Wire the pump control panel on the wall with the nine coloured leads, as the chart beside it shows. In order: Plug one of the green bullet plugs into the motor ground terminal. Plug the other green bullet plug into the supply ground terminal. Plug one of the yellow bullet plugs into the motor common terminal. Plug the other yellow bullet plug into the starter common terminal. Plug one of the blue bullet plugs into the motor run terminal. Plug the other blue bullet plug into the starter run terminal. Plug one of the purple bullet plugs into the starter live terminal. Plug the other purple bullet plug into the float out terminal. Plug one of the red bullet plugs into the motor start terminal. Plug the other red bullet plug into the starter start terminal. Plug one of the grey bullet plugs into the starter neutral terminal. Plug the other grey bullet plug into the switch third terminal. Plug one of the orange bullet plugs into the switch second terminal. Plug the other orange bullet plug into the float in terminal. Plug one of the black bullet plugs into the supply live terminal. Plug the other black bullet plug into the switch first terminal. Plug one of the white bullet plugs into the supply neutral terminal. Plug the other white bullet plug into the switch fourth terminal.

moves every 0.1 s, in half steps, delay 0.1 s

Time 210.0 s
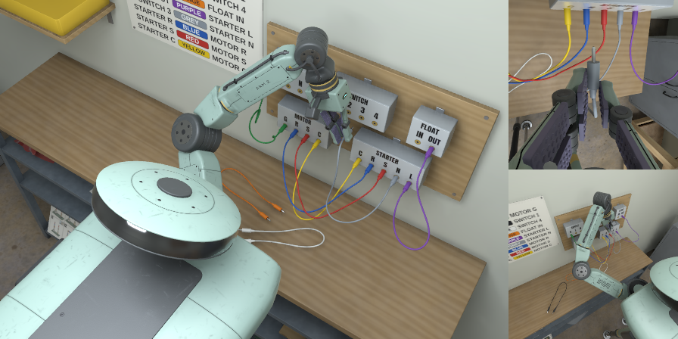C549 R549748490534593487576464446011e461752494

R521512532
R514506520
R506502510
hold
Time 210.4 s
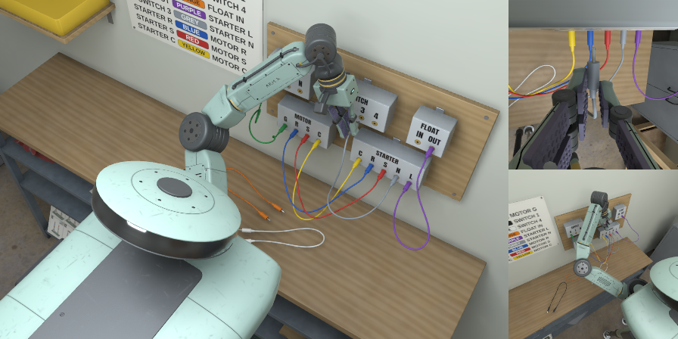C549 R552750495534593488577465446011e464753494

hold
hold
R501500502
R505500506498500501500
R508500509498498501500
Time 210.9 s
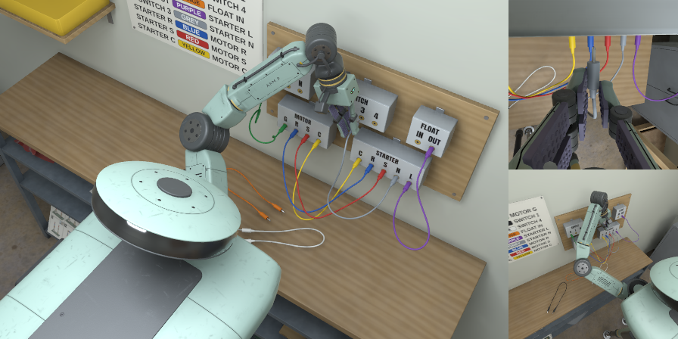C549 R552750495534593488577465446011e465753494

R508500509
R506500508
R505500509
R506500510
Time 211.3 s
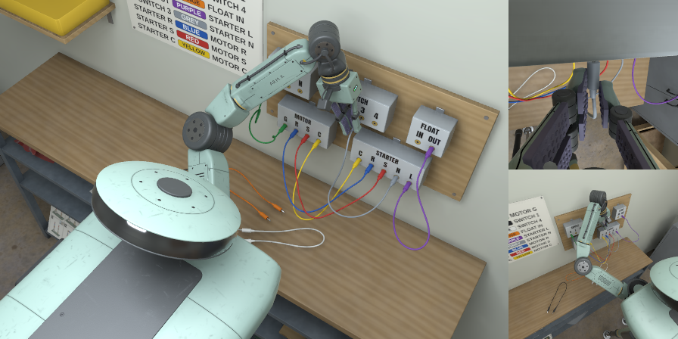C549 R554750497534593488577465447011e466753494

R508500509
R508500509
R506500508
hold
